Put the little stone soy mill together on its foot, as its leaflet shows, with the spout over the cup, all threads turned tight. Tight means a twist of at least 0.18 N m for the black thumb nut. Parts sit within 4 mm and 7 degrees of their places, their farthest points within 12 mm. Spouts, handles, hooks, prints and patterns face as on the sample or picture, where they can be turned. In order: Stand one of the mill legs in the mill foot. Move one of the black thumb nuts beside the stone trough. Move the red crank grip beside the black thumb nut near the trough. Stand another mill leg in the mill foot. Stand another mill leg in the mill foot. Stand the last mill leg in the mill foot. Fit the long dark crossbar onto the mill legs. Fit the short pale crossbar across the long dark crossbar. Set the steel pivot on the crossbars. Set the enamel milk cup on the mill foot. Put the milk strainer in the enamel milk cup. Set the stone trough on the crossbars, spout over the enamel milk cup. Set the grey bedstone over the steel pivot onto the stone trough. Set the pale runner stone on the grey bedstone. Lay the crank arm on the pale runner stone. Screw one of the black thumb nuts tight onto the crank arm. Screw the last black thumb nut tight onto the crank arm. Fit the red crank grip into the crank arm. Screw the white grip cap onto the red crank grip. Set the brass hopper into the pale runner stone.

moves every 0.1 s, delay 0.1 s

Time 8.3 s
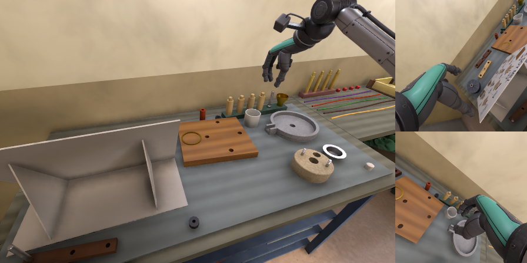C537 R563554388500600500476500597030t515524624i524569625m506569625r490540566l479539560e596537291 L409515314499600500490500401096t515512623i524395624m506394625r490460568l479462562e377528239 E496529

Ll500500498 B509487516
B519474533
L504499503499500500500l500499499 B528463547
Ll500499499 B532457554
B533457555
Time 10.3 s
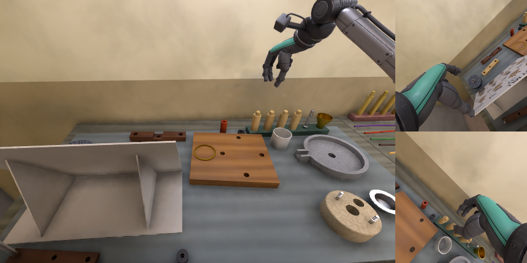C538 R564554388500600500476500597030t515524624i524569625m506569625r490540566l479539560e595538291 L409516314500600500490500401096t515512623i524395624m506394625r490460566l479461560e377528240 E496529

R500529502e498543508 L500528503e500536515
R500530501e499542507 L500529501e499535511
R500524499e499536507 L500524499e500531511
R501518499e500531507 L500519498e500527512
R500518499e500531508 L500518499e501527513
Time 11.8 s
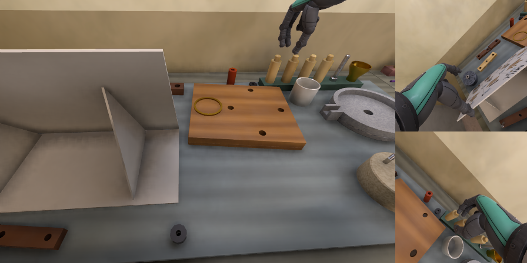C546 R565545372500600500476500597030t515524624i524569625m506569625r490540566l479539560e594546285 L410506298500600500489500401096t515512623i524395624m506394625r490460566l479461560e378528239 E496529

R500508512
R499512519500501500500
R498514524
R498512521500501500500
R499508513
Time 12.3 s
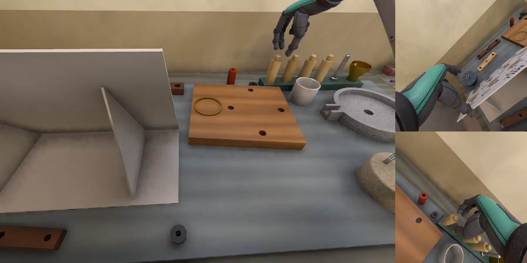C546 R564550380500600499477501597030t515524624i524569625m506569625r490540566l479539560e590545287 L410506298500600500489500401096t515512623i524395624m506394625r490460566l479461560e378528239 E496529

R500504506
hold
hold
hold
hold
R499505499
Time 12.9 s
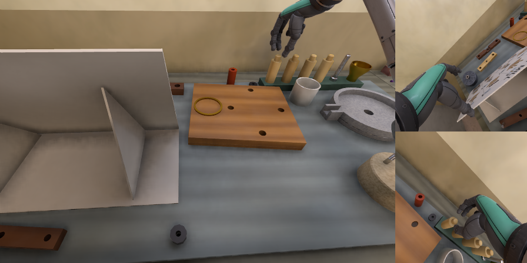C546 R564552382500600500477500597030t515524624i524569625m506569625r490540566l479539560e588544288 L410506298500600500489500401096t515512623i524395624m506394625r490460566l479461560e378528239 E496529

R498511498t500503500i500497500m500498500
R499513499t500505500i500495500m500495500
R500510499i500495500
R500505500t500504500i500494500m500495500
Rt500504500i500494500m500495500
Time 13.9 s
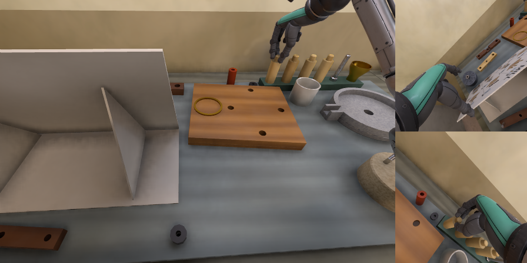C546 R564557382500600500477500597014t515530625i524557626m506561626r490540566l479539560e589548287 L410506298500600500489500401096t515512623i524395624m506394625r490460566l479461560e378528239 E496529

Rt501512497i498495497m500493498r500500498l500500498
Rt502519494i498493496m500490496r500500497l501500497
Rt502519494i498491496
Rr500500497l501501497
Rr500500497
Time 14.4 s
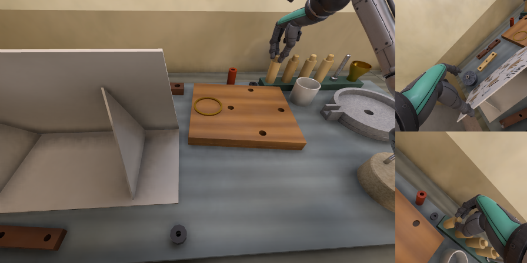C546 R564557382500600500477500597013t515532624i524557626m506561626r490540563l479539557e589548287 L410507298500600500489500401096t515512623i524395624m506394625r490460566l479461560e378528239 E496529

R500499500l500500498
R500494500r500500497l500500498
R500486498
R499476495r500501497l500501498
R497470490500499500500
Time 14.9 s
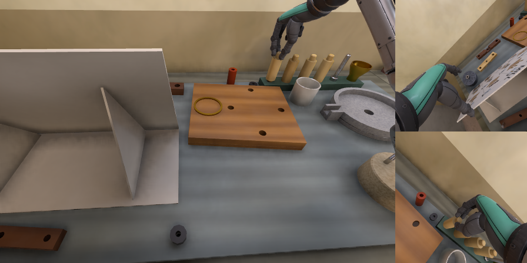C546 R564553382500600500477500597013t515532624i524557626m506561626r490540559l479540554e588546287 L410506298500600500489500401096t515512623i524395624m506394625r490460566l479461560e378528239 E496529

R492475478500498500500
R489484467500497500500m499492497r500501498l500501498
R486495458499496500500t501512496i498494498m500493497
R484499453499496501500t501514495i498493497m500492497
R482502450499496500500r499501499
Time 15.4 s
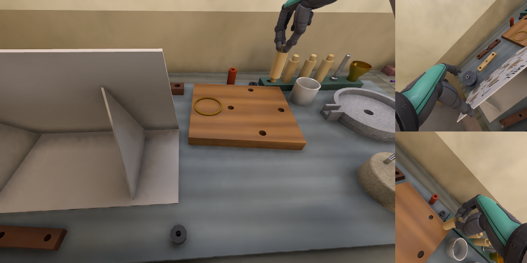C546 R558545367500600500472500596007t515535624i524554625m506559625r490541556l478541551e593547285 L410507298500600500489500401096t515512623i524395624m506394625r490460566l479461560e378528239 E496529

R482502450499496500500r499502499e517514484
R482502450499496500500
R483502450499495500500e518506483
R483505451498495500500e520502482
R484507452498496500500e518501483
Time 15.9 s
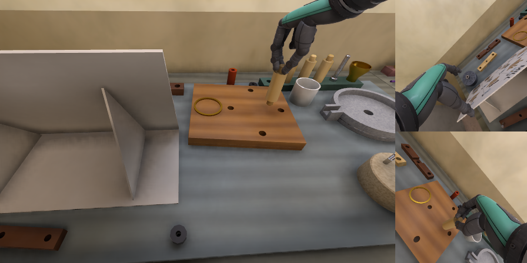C546 R549546341501600501465500594007t515535624i524554625m507559625r490543556l478542551e602555277 L410507298500600500489500401096t515512623i524395624m506394625r490460566l479461560e378529239 E496529

R486509459499497501500e518499484
R489510468499497501500e516497485
R493508478e510498490
R495504485499498500500
R497502492t501511496i499495498m499493497
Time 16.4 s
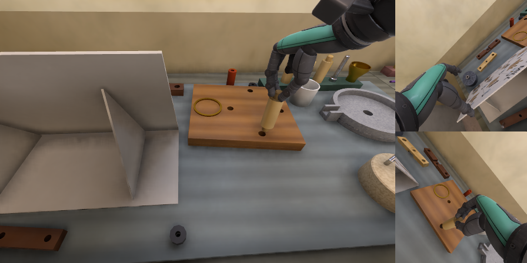C546 R543550324500600500461500592007t515535624i524554625m507559625r490543556l478542551e610554269 L410507298500600500489500401096t515512623i524395624m506394625r490460566l479461560e378529239 E496529

Rt500509498i499496499m499494498
hold
R500500500
Rt500510497
hold
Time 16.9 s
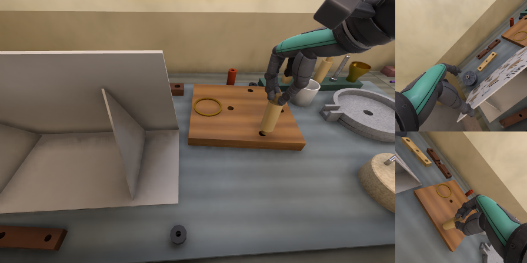C546 R543550323500600499460501592007t515535624i524554625m506559625r490543556l478542551e610554268 L410507298500600500489500401096t515512623i524395624m506394625r490460566l479461560e378529239 E496529

hold
R499500498504500500500
R498501495507500500500
R498501495507500500500
R499500496506500499500
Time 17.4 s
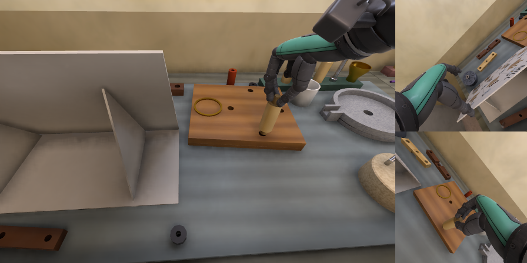C546 R542551322500600504460496592007t515535624i524554625m506559625r490543556l478542551e612555267 L410507298500600500489500401096t515512623i524395624m506394625r490460566l479461560e378529238 E496529

R499500498
R500500499501500500500
R500500500
hold
hold
R499500499
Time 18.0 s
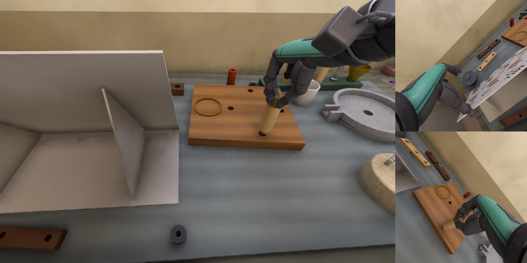C546 R542551322501600510460491591007t515535624i524554625m506559625r490543556l478542551e613555265 L410507298500600500489500401096t515512623i524395624m506394625r490460566l479461560e378529239 E496529

hold
R498500499
R499501500
R499503500
R500504500
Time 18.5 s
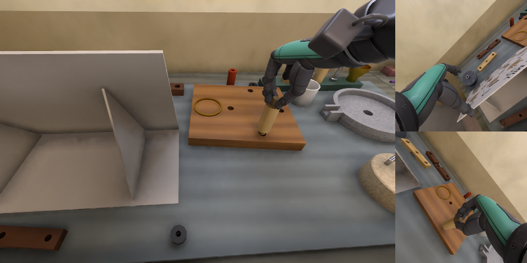C546 R541552321501600510460492591007t515535624i524554625m506559625r490543556l478542551e613555265 L410507298500600500489500401096t515512623i524395624m506394625r490460566l479461560e378529239 E496529

R500505499
R500508500t500511496m500493497
R500512500t501513495i499495498m500492496
R500516501t501514495i499494498m500491496
R500520501t503514495i498493497m500492496
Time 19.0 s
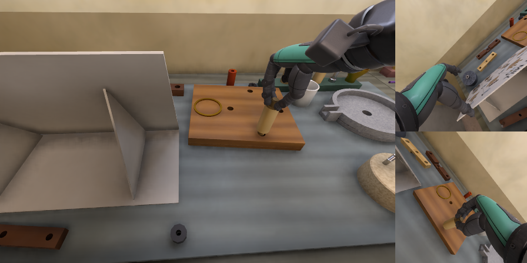C546 R542553322501599511461490591007t514536623i524554625m506560625r490543556l478542551e613556265 L410507299500600500489500401096t515512623i524395624m506394625r490460566l479461560e378529239 E496529

R499524502
R499527503
R501502504499500500500t503510498i499497499m500494498 L501501505
R501502504499500500500r500500501l500500501
Rt504511497i500501501m500493498
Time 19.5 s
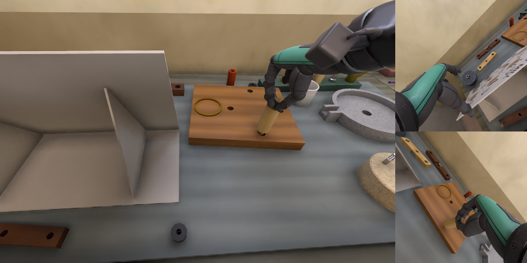C546 R542552322501599511461490592004t513536623i522549623m506561625r490543556l478542551e614556264 L410507299500600500489500401096t515512623i524395624m506394625r490460566l479461560e378529239 E496529

Rt503511496m500492497
Rt503513496m500491497
R500503501t503514496i500499500l501500500
Rt502515495m500490497
R500502501
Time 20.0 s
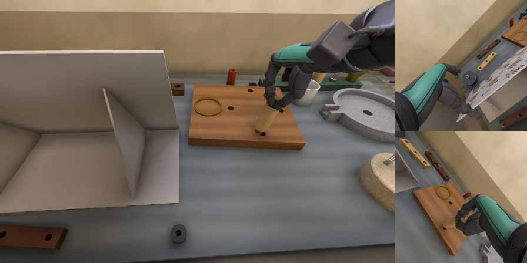C546 R542552322500599512461489591004t514535624i522548623m506561625r490543557l478542552e614556264 L410507298500600500489500401096t515512623i524395624m506394625r490460566l479461560e378529239 E496529

R500501500
R500500500
R499500500499500497500t502516495i499498499m500489496r500500499l500500499
R497499500498500494500
R497499500498500493500
R498498500498500494500t501510496i500498499
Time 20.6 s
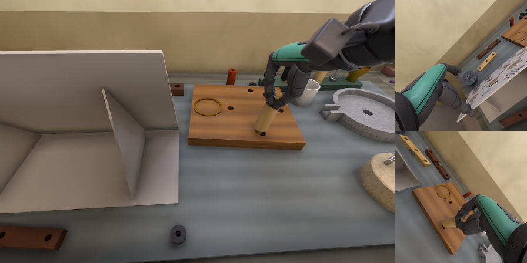C546 R541552322504599510461492592003t515537624i522549623m506561626r490543556l478542551e612555266 L410507298500600500489500401096t515512623i524395624m506394625r490460566l479461560e378529239 E496529

R499498499499500496500t500508498m500490496
Ri500499500
Rt500509497
hold
hold
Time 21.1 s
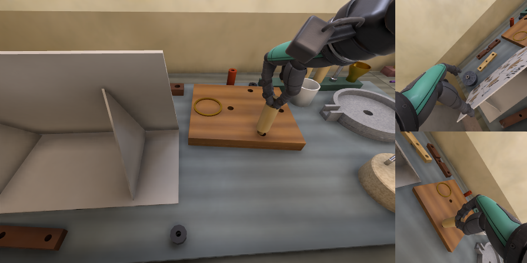C546 R541552321510599509460496592004t515536624i522548623m507561626r490543556l478542551e610554270 L410507298500600500489500401096t515512623i524395624m506394625r490460566l479461560e378529239 E496529

R500500500500500498500
R501501499501500497500
R501500499501500497500
R501501499
R500502499
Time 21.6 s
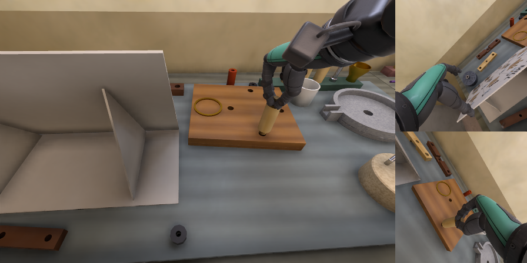C546 R541552321514599510460497592004t515536624i522548623m507561626r490543556l478542551e609554270 L410507298500600500489500401096t515512623i524395624m506394625r490460566l479461560e378529239 E496529

R500504499
R500506500
R500507500
R500511500t500511496m499489495
R500514500t501513496i500499499
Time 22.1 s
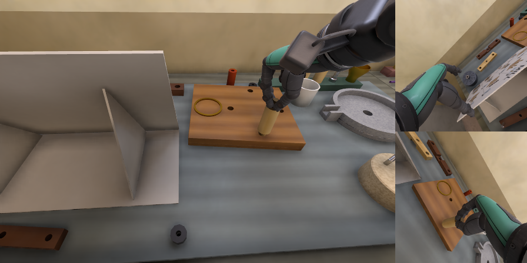C546 R541553321514599510460496592004t514536624i522548623m507561626r490543556l478542551e610554269 L410507299500600500489500401096t515512623i524395624m506394625r490460566l479461560e378529239 E496529

R501517500t501515495i500498499m499488495
R501518501t502515495
R501518501t503516495m499489496
R500516501
R500516501
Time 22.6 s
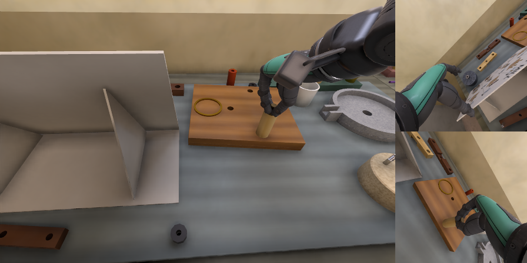C546 R541557322514598511460495592003t513536624i522546622m506561626r490543556l478542551e611556268 L410507299500600500489500401096t515512623i524395624m506394625r490460566l479461560e378529239 E496529

R501515501
R501510501
R501505501
R501502500
R501499500
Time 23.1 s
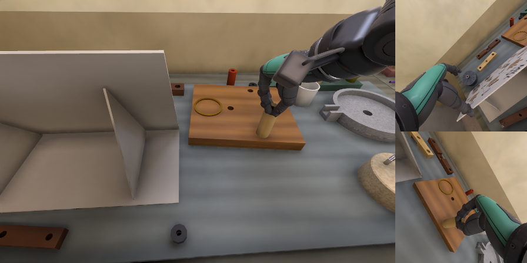C546 R541557321514599510460496592003t513535624i522545622m506560625r490543556l478542551e611556268 L410507299500600500489500401096t515512623i524395624m506394625r490460566l479461560e378529239 E496529

hold
R500499500
L500500500
Rt501514495m500487495
hold
Rt500512496
Rt500510497i500501501m499489496
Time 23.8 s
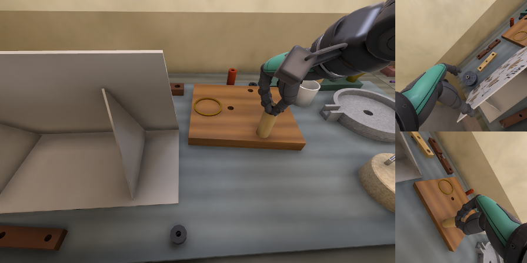C546 R541556321514599510460497592003t515536624i522547623m506561627r490543556l478542551e611555268 L410507299500600500489500401096t515512623i524395624m506394625r490460566l479461560e378529239 E496529

hold
Rt500508498m499492497
Rt500503499i500500499m500497499
Rt500500499m501501500
R500499500t500499500i500501500m501501500
R500498500t500498500i500502500m500502500
R500492500t500498500i500503500m500502499
R500485501t500495500i501509501m500505499r500499501l500499501
R501477504500499500500t500490500i503520502m500509499r500499502e496486510
R502474510499498500500t500499500i501511502m500499499r500498506l501498505e498479510
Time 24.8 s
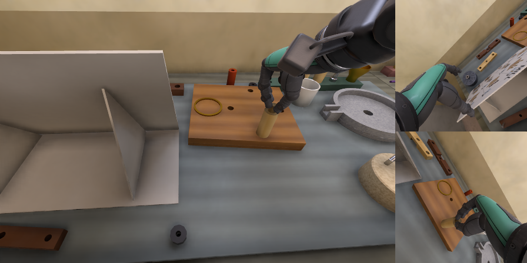C546 R541553321514599510460497592010t515533624i523551623m507564626r490543556l478542551e609554270 L410507299500600500489500401096t515512623i524395624m506394625r490460566l479461560e378529239 E496529

R504483522497495500500t500496500i500511501m499502499r500499504l501499504e497484508
R505497534496493501500t500495500i499507501m499502500r500497504l501498504e494495507
R506512543495492501500i500507501r500498503l501499505e492503507
R507521548494491501500m500503500r500499503
R508525550494490501500i500502500r500500502
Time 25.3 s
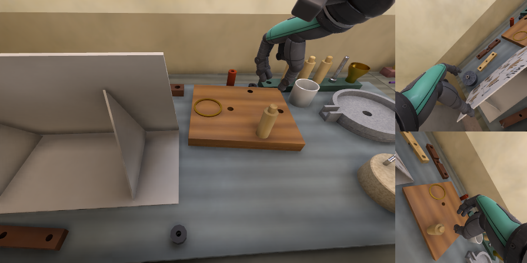C546 R543548335512599505452502587031t514524624i524569625m506570626r490539562l479539557e607549275 L410507299500600500489500401096t515512623i524395624m506394625r490460566l479461560e378529238 E496529

R507527549494490501500r500500502
R507527548495490500500r500501501
R507528548495490500500r500501501
R507528549495491500500r500501501
R506527548495491500500
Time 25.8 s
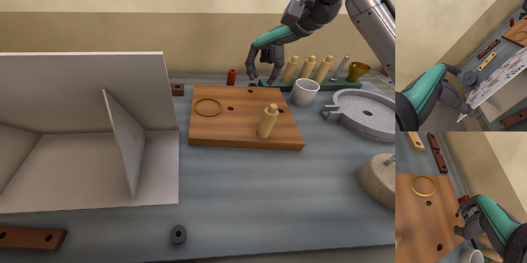C546 R547562360511599495437511576034t514522624i524571625m506571625r490540565l479539560e596550282 L410507299500600500489500401096t515512623i524395624m506394625r490460566l479461560e378529238 E496529

R505524541496492499500
R504521534497493499500
R503514524498495499500
R502509515
R501505506501499499500
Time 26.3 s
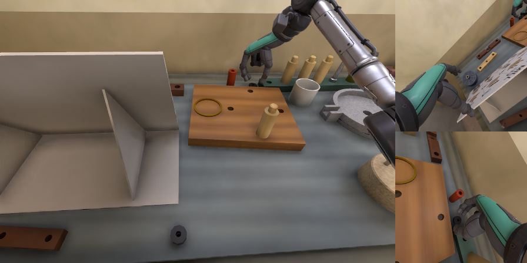C546 R550573379512598487427517566034t514522624i524571625m506571625r490540566l479539560e578542292 L410507299499600500489500401096t515512623i524395624m506394625r490460566l479461560e378529238 E496529

R501502502
hold
R500499500500500500500
hold
hold
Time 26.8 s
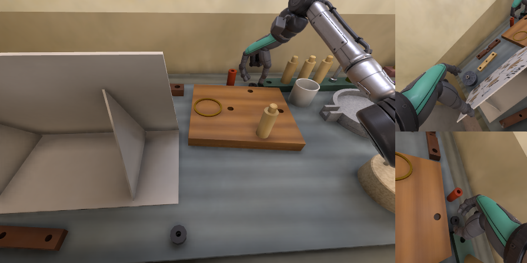C546 R550574381513598488426518565034t514522624i524571625m506571625r490540566l479539560e576541293 L410507299500600500489500401096t515512623i524395624m506394625r490460566l479461560e378529238 E496529

hold
R500503499
R500507498
R501509499
R501509500
R500508500
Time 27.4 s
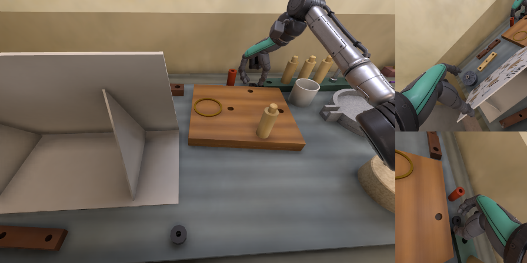C546 R550577381513598488426518565034t514522624i524571625m506571625r490540566l479539560e576543293 L410507299500600500489500401096t515512623i524395624m506394625r490460566l479461560e378529238 E496529

R499507499500500501500
R499503500502500504500
R499501501505500507500t501503500i500498500m500497500
R499500501508500509500t501505500i500495500m500495500
R499500501508500509500m500495500
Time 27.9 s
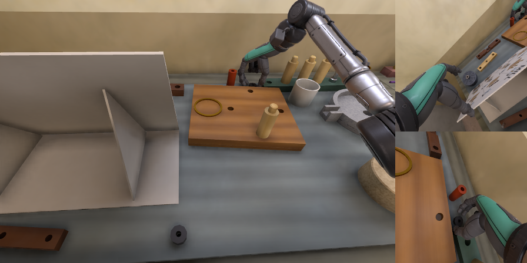C546 R549579381508599491426512566034t514523624i524571625m506571625r490540566l479539560e579546291 L410507299500600500489500401096t515512623i524395624m506394625r490460566l479461560e378529238 E496529

R499500500505500506500t500504500i500495500m500495500
Rt500504500i500495500m500495500
Rt500504500i500495500m500495500
Rt500499500i500495500m500499500
Rt500504499i500499499m500499499
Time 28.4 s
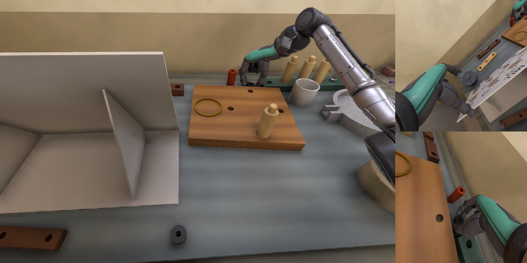C546 R548580382499600499425500566022t515528625i524564626m506564626r490540566l479539560e583551289 L410507299500600500489500401096t515512623i524395624m506394625r490460566l479461560e378529238 E496529

R501500500t501509498i499498499m500497499r500500498l500501498
Rt501512497i499498499m500496498r500500497l501500497
R500499500t501508498m500497499
Rt500508498i499495499m500495498r500500497l501500497
Rr500500497
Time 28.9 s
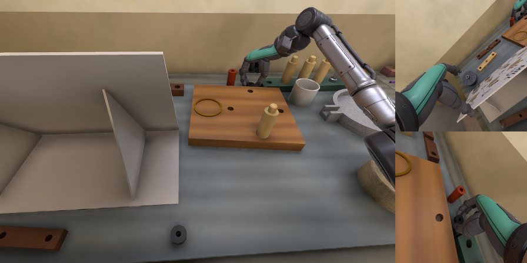C546 R549580382499600499425500566020t515529624i524564626m506564625r490540563l479539557e583551289 L410507299500600500489500401096t515512623i524395624m506394625r490460566l479461560e378529238 E496529

Rl500500497
Rr500500497l500500498
R500499499l500500498
Rt501509498r500501497l500501498
hold
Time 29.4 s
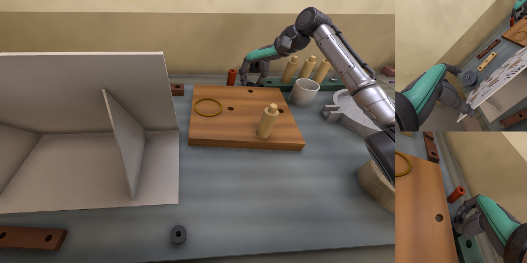C546 R549580382499600499425500566020t515529624i523564626m506563625r490540559l479539554e583551289 L410507299500600500489500401096t515512623i524395624m506394625r490460566l479461560e378529238 E496529

hold
R502493498r499501499l500501499
R504486495t501510497i499495498
R509476488r500501499l500501499
R515471479500501500500m500495498r500501499l500501499
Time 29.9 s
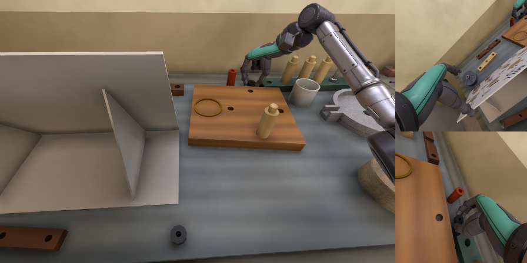C546 R549577381499600499425500566020t515529624i523564625m506563625r490541557l479541552e584550288 L410507299500600500489500401096t515512623i524395624m506394625r490460566l479461560e378529238 E496529

R523475469500502500500t501511498i500494499m500494498e535503481
R528485461500502500500r500502499e542507473
R532495457500502500500
R533499456499502500500t501511497i499494498
R533501455499502500500
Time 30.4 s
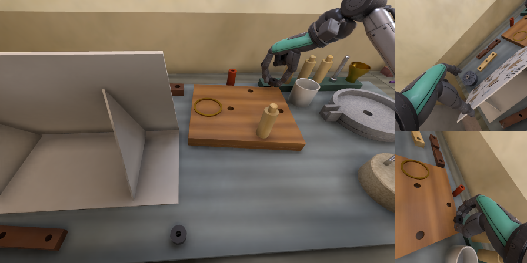C546 R561567364500600500427500569019t515529625i524563626m507563625r490543556l478542551e602553277 L410507299500600500489500401096t515512623i524395624m506394625r490460566l479461560e378529238 E496529

R500500500500500500500
hold
hold
hold
hold
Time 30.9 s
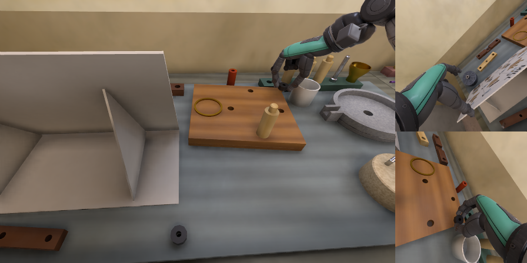C546 R565567360500600501428500569019t515529624i524563625m507563625r490543556l478542551e606554273 L410507299500600500489500401096t515512623i524395624m506394625r490460566l479461560e378529238 E496529

hold
R500501500 L500498500
Re499497498 L500495499e501497501
Re499493496 L500491498e501492499
R500499500e498489495 L500486498501500500500e501488497
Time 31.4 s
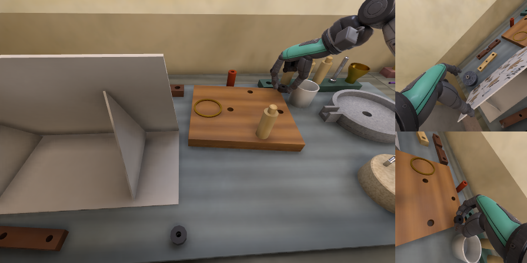C546 R565568361500600500428500569019t515529624i524563625m507563625r490543556l478542551e606555273 L410507299500600500489500401096t515512623i524395624m506394625r490460566l479461560e378530239 E496529

Re498488494 L500484498e502486497
R500502500e497485493 L501482499e502483497
Re497484492 L501482500e502481497
R500501499e496483492 L500480500e503480497
Re495482492 L499480500e503480497
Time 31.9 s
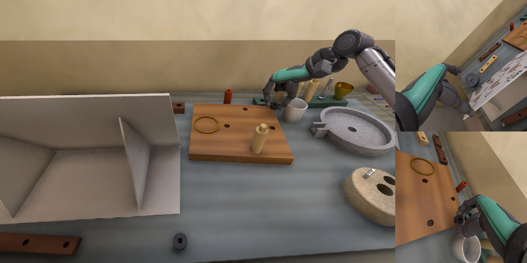C543 R564579366500600500428500569019t515529624i524563625m507563625r490543556l478542551e604558275 L409509303500600501489501401096t515512623i524395624m506394625r490460566l479461560e379532243 E496529

Re495481493 L500480500e503479497
R500501500e495483494 L500481500e503481497
R500500500e495485495 L500483501e503483498
Re496486496 L500485501e503485499
R500499500e497488496 L500488501e502487499
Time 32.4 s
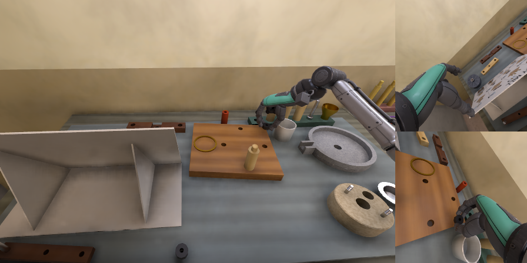C539 R564594373500600500428500569019t515529624i524563625m507563625r490543556l478542551e601565279 L409514311500600500490500401096t515512623i524395624m506394625r490460566l479461560e380537249 E496529

Re497492498 L500491501e502491500
R499498500t502512497 L500494501e501494500
L500498501499500500500
hold
hold
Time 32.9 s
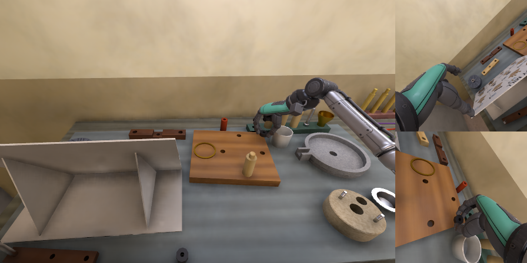C538 R563599375500600500428500569019t516529624i524563625m507563625r490543556l478542551e600565280 L409515313500600499490499401096t515512623i524395624m506394625r490460566l479461560e381537251 E496529

R501498500
hold
R501499498 L500499499
R504499494500502500500
R510500487500506500500
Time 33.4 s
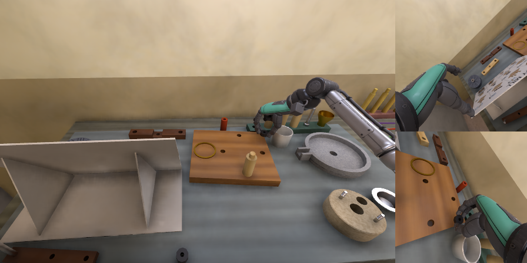C538 R564598375500600500428500569019t516529624i524563625m507563625r490543556l478542551e600565280 L409515313500600499490499401096t515512623i524395624m506394625r490460566l479461560e381537251 E496529

R518500476500511500500
R525502466500514501500
R529508460500516501500
R530515459499517501500
R525520465499515500500e528482459
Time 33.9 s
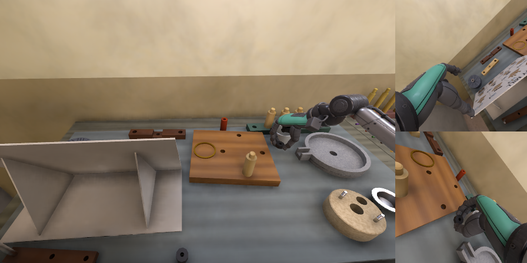C538 R575601359500600501446499584019t516529624i524563625m507563625r490543556l478542551e614566264 L409515313500600499490499401096t515512623i524395624m506394625r490460566l479461560e381537251 E496529

R519521474499511500500
R512517482499507500500
R507512489499504500500
R504505495
hold
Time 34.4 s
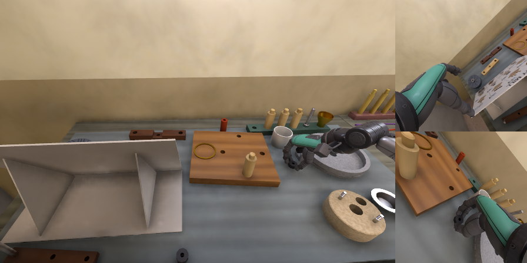C538 R583610349500600500460500591019t516529624i524563625m507563625r490543556l478542551e624559249 L409516313500600500490500401096t515512623i524395624m506394625r490460566l479461560e381537251 E496529

R500499500
hold
hold
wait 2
R501502500500501500500
R501504500
